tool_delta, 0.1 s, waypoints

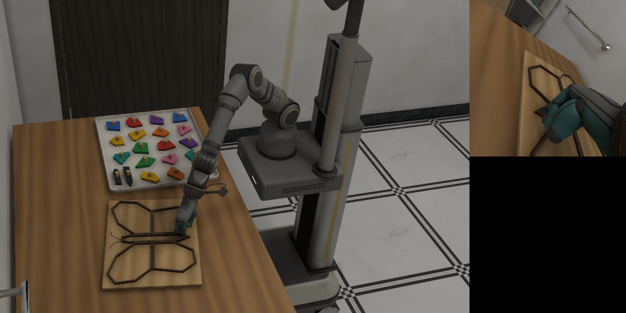R -66 1229 1304, -1 100 -1, -52 -2 -85, 0, tips 18 38 68, 13 49 107, 5 37 63. Base. Camera 2053, 4 59 81, 100 -6 0

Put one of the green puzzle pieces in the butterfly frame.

R541446499501501491500t500500500i503483495m500500500 B500500500
